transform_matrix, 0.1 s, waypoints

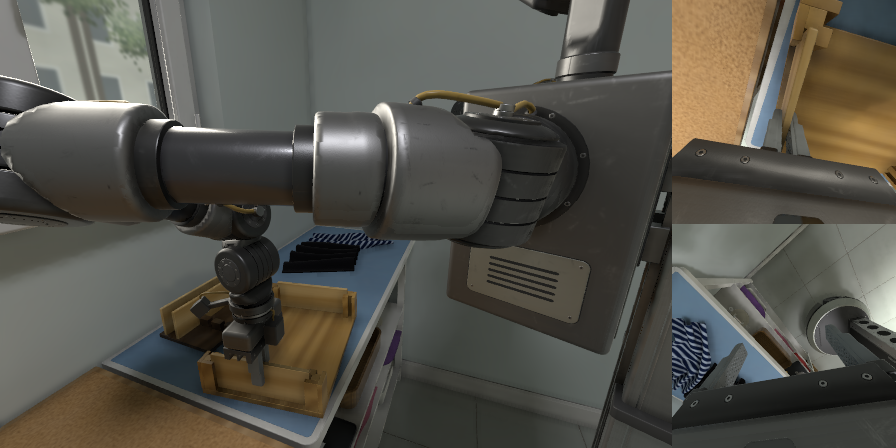R 398 -437 211, 0 0 -100, -100 0 0, 110. L 368 345 56, 0 0 -100, 51 -86 0, 8. Base. Camera -36 549 456, 68 -67 -29, -70 -71 -2
right matrix: -0.001 -1.000 0.001 0.398 -1.000 0.001 0.002 -0.437 -0.002 -0.001 -1.000 0.211; gripper: 0.110
left matrix: 0.861 0.509 0.003 0.368 0.509 -0.861 0.002 0.345 0.003 0.000 -1.000 0.056; gripper: 0.008
base: 0.000 0.000 0.000

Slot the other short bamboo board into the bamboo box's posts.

right matrix: -0.004 -1.000 0.002 0.399 -1.000 0.004 0.006 -0.437 -0.006 -0.002 -1.000 0.211
left matrix: 0.857 0.515 -0.004 0.368 0.515 -0.857 0.002 0.345 -0.002 -0.004 -1.000 0.054; gripper: 0.026
